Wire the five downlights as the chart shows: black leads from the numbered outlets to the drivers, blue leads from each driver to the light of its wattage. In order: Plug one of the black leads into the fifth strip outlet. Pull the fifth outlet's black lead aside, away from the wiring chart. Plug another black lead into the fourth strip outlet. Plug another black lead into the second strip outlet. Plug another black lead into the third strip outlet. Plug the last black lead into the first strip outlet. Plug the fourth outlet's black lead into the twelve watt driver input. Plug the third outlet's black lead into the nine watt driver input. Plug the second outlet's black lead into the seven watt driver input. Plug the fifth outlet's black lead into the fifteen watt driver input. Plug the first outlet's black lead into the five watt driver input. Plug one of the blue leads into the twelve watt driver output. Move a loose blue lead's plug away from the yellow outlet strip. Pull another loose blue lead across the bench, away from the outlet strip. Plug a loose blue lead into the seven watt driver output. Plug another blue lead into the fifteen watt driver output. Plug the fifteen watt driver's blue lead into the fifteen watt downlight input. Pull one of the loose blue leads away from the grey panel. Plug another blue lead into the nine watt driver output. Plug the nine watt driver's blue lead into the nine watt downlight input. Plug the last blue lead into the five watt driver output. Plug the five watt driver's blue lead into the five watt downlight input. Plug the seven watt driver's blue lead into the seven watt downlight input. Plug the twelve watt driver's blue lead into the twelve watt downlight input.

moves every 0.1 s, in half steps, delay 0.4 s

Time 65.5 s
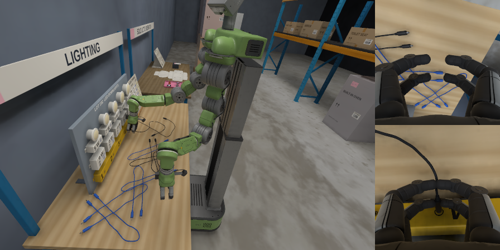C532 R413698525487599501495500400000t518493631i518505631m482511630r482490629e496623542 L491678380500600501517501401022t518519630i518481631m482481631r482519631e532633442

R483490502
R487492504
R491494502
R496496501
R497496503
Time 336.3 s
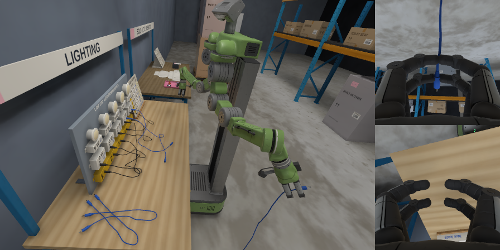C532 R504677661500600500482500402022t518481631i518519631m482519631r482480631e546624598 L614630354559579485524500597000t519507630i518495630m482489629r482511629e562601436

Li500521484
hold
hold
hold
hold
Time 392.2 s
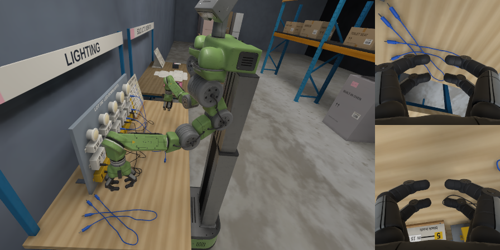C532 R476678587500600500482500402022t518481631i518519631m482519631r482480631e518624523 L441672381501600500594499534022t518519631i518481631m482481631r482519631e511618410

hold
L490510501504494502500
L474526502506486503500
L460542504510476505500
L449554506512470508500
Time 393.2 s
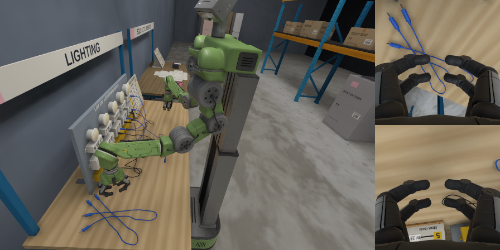C532 R475678586500600500482500402022t518481631i518519631m482519631r482480631e518624523 L431683382497600508586499551022t518519631i518481631m482481631r482519631e505620408

L460544504508476512500
L470530503505482509500
L482518501502488509500
L493508501
L500502500500498503500
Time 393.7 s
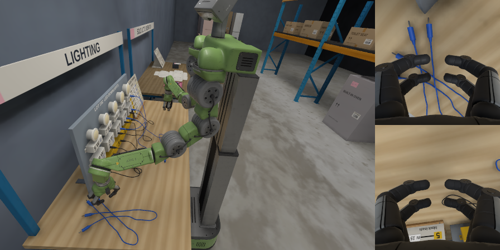C532 R475678586500600500482500402022t518481631i518519631m482519631r482480631e518624523 L416698383484597517568499574022t518519631i518481631m482481631r482519631e496624404

hold
hold
L500510500t500498500i500503500m500503500r500497500
L500520500t500499499i500503499m500503499r500497499
L500526500t500494497i500510495m500510495r500490495
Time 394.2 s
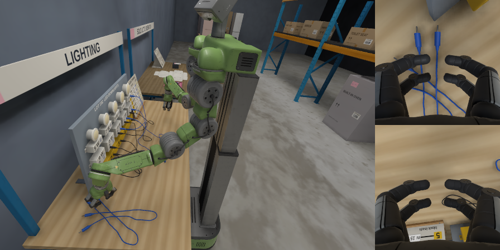C532 R475678586500600500482500402022t518481631i518519631m482519631r482480631e518624523 L412702384478596517562500579022t518519631i518481631m482481631r482519631e495625403

L503530500t500497500i500503500m500502500r500498500
L501526499t500496498i500507497m500507497r500493497
L501520499t500501502i500498503m500498503r500502503
L503516500500498500500t500499500i500503500m500503500r500497500
L500512500t500501501i500496502m500497502r500503502
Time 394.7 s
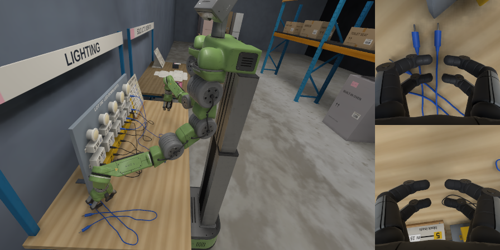C532 R475678586500600500482500402022t518481631i518519631m482519631r482480631e518624523 L412707384478596517562500579013t518515629i518486628m482486628r482514628e494626403

Lt500501501
Li500497501m500497501r500503501
Lm500497502r500503502
Lm500497502
Lm500496502r500503502
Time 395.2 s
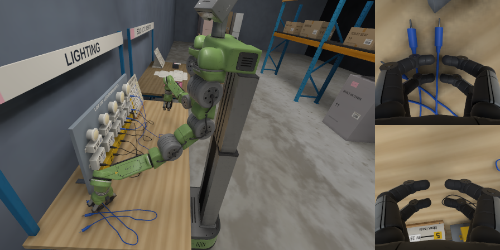C532 R475678586500600500482500402022t518481631i518519631m482519631r482480631e518624523 L411712383478596517561500579011t518514630i518487630m482488629r482512629e492627402

Lr500503502
Lt500496499i500503500m500502501r500498501
Lt500494500i500505500m500504501r500496501
hold
Lt500496500i500505500m500505500r500495500
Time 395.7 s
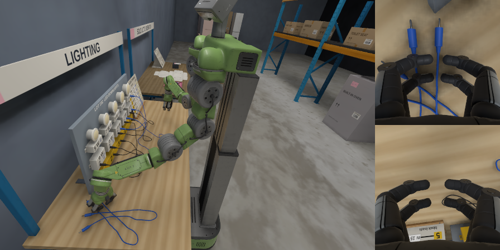C532 R475678586500600500482500402022t518481631i518519631m482519631r482480631e518624523 L411712383478596517561500579014t518515631i518485630m482486630r482514630e492627402

Lt500496500i500505500m500505500r500495500
Li500505500m500505500r500495500
L503502500t500496500i500505500m500504501r500496501
Lt500496500i500505500m500505500r500495500
L503502500t500495500i500506500m500505500r500495500
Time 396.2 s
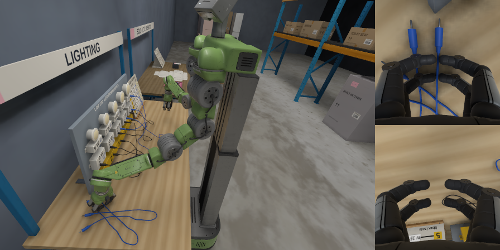C532 R475678586500600500482500402022t518481631i518519631m482519631r482480631e518624523 L411711383478596517561500579002t518509631i518491630m482491630r482509630e492627402

L503494500t500495499i500506499m500501499r500499499
L503482500t501498498i500503498m500503498r500497498
L504468499t501493495i500510493m500510494r500490494
L504456496t500488491i500518487m500518489r500483489
L510448493t500483487i500524480m500524482r500476482
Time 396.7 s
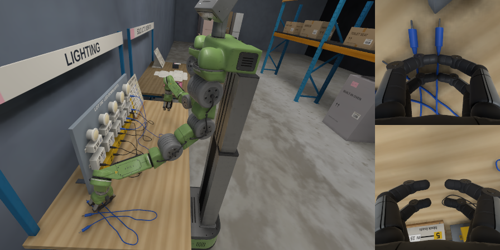C532 R475678586500600500482500402022t518481631i518519631m482519631r482480631e518624523 L411711383478596517561500579000t518506633i518494633m482492632r482507632e492627402

L513444491t500484487i500525480m500525481r500475481
L515444489
L516444488i500524481
L515448489
L513456491
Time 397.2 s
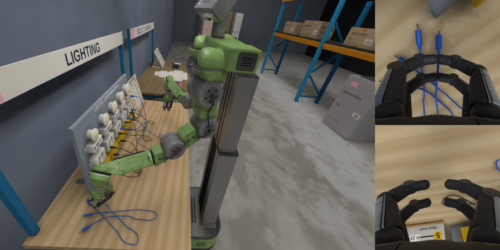C532 R475678586500600500482500402022t518481631i518519631m482519631r482480631e518624523 L413700382478596517561500579000t518504631i518495631m482493631r482507631e495625403

L510470493
L507480496
L503490497
hold
hold
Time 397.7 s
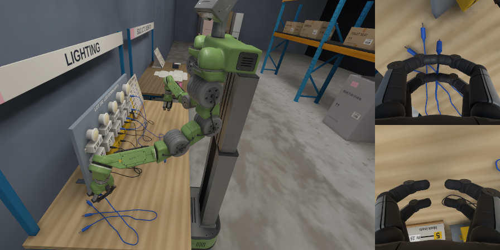C532 R475678586500600500482500402022t518481631i518519631m482519631r482480631e518624523 L416687380478596517561500579000t519504631i518495631m482493631r482507631e499622404

hold
L503498500
hold
hold
hold
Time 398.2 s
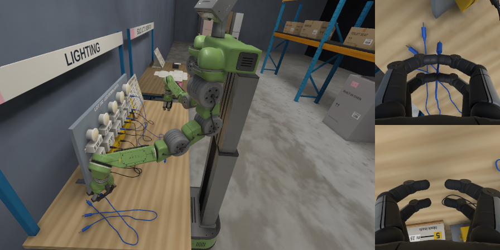C532 R475678586500600500482500402022t518481631i518519631m482519631r482480631e518624523 L417685379478596517561500579000t519504631i518495631m482493631r482507631e499621404

hold
hold
hold
hold
hold
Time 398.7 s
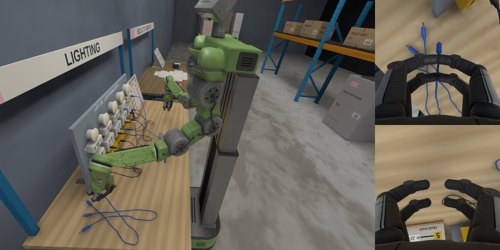C532 R475678586500600500482500402022t518481631i518519631m482519631r482480631e518624523 L417685379478596517561500579000t519504631i518495631m482493631r482507631e499621404

hold
hold
hold
hold
hold
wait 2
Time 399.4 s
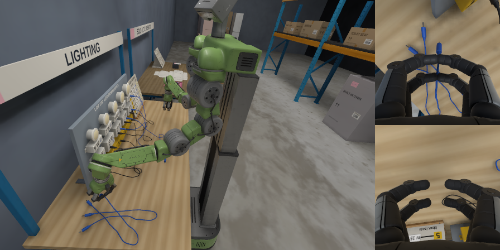C532 R475678586500600500482500402022t518481631i518519631m482519631r482480631e518624523 L417685379478596517561500579000t519504631i518495631m482493631r482507631e499621404

hold
hold
hold
hold
hold
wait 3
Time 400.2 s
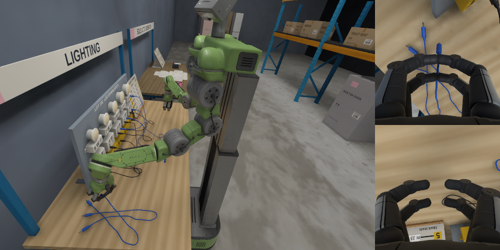C532 R475678586500600500482500402022t518481631i518519631m482519631r482480631e518624523 L417685379478596517561500579000t519504631i518495631m482493631r482507631e499621404

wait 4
L514492498500504500500
L527484494500508500500
L543472491500514500500
L558466490500518500500
L566462489500522500500
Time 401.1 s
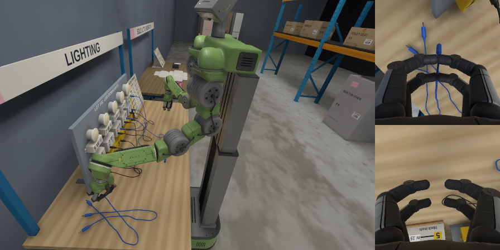C532 R475678586500600500482500402022t518481631i518519631m482519631r482480631e518624523 L417685379478596517562500579000t519504631i518495631m482493631r482507631e499621404

L570460488501524499500
L573464485500526497500
L574470486500528497500
L577476487501528499500
L578480488501530499500
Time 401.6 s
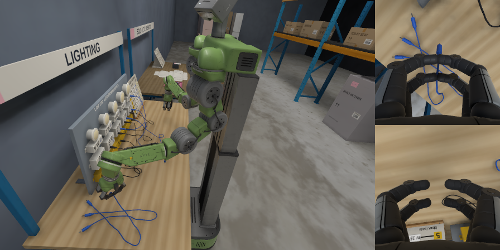C532 R475678586500600500482500402022t518481631i518519631m482519631r482480631e518624523 L431677377480596520573501568000t519504631i518495631m482493631r482507631e507619406

L581486488501532499500
L581492488501534499500
L504504502500500497500
L504504502
hold
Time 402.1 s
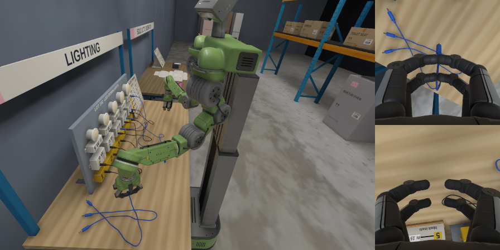C532 R475678586500600500482500402022t518481631i518519631m482519631r482480631e518624523 L450669374486596523588501548000t519504631i518495631m482493631r482507631e516616410

hold
hold
L503498500500500500500
hold
hold
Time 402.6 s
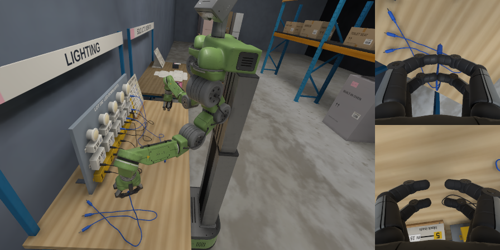C532 R475678586500600500482500402022t518481631i518519631m482519631r482480631e518624523 L450669373486596523588501548000t519504631i518495631m482493631r482507631e516615410

hold
hold
hold
hold
hold
hold
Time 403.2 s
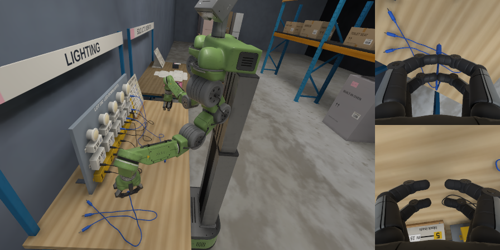C532 R475678586500600500482500402022t518481631i518519631m482519631r482480631e518624523 L450669373486596523588502548000t519504631i518495631m482493631r482507631e516615410

L493502501500494500500
L476506503500488500500
L477504502500490500500
L492500500
hold
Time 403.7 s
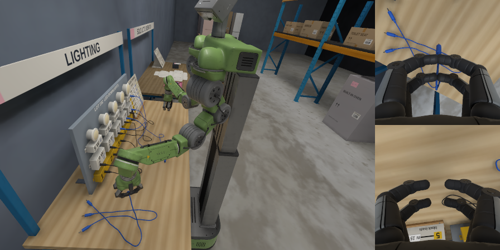C532 R475678586500600500482500402022t518481631i518519631m482519631r482480631e518624523 L450669373486596523587501549000t519504631i518495631m482493631r482507631e516615410

hold
R503500500
hold
hold
hold
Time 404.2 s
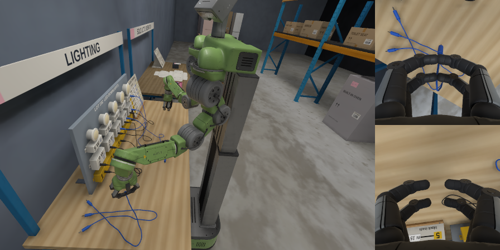C532 R475677586500600500482500402022t518481631i518519631m482519631r482480631e518624523 L446670374485596522585501553000t519504631i518495631m482493631r482507631e515616409

hold
hold
hold
hold
hold
hold
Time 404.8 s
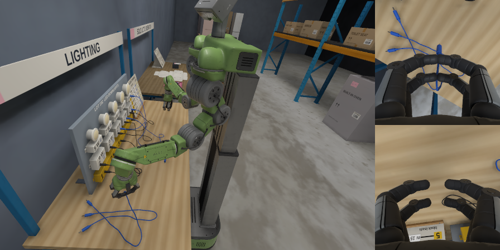C532 R475678586500600500482500402022t518481631i518519631m482519631r482480631e518624523 L446670374485596522585501553000t519504631i518495631m482493631r482507631e515616409

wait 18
B498500500
B490501500
B477502500
B463504499
B452505499
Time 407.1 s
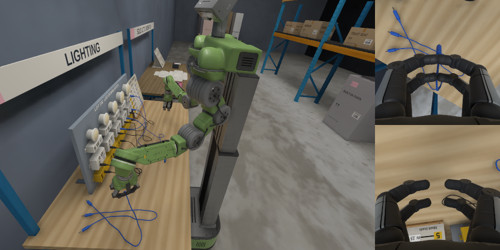C532 R475678586500600500482500402022t518481631i518519631m482519631r482480631e518624523 L446670374485596522585501553000t519504631i518495631m482493631r482507631e515616409

B445505499
B443505499
B447505499
B455505500
L490504501 B466504500
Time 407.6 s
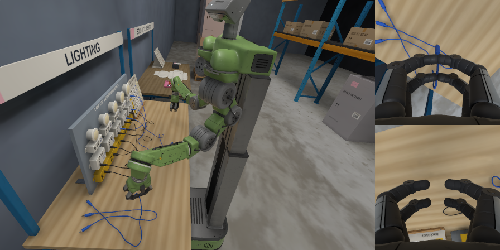C532 R493678585500600500482500402022t518481631i518519631m482519631r482480631e533624521 L464670372485596522585501553000t519504631i518495631m482493631r482507631e530616408

B479502500
hold
hold
B500500500
hold
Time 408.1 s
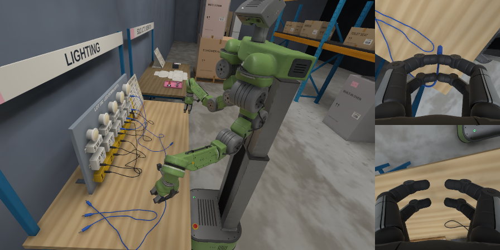C532 R520677582499600500482500402022t518481631i518519631m482519631r482480631e559624518 L490670369484596522585502553000t519504631i518495631m482493631r482507631e556616405

hold
L511502498501508501500
L513512499500518500500
L513526499500530500500
L516536499501542499500
